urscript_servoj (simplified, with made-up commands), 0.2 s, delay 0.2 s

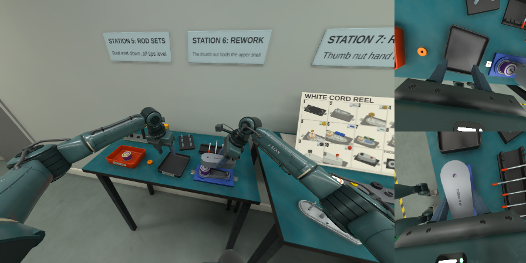R joints 64 12 -57 70 -106 86 -44, 543 15 108, -2 44 -90, 100 3 -1, 52. L joints 68 48 -66 88 73 -85 -145, 547 262 104, 18 -10 -98, -4 -99 9, 56. Torso joints 404. Base. Camera 116 20 530, 82 18 -55, 21 -98 0
right: servoj([1.1176, 0.2096, -0.9914, 1.2222, -1.8430, 1.4945, -0.7629])
right: rq_move(135)
left: servoj([1.1859, 0.8310, -1.1605, 1.5424, 1.2802, -1.4790, -2.5342])
left: rq_move(125)
set_torso([0.404])
set_base([0.000, 0.000, 0.0000])

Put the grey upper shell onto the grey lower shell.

right: servoj([1.1004, 0.1851, -1.0090, 1.1954, -1.8619, 1.4588, -0.7695])
right: rq_move(139)
left: servoj([1.2070, 0.8640, -1.1940, 1.3004, 1.3231, -1.5397, -2.5343])
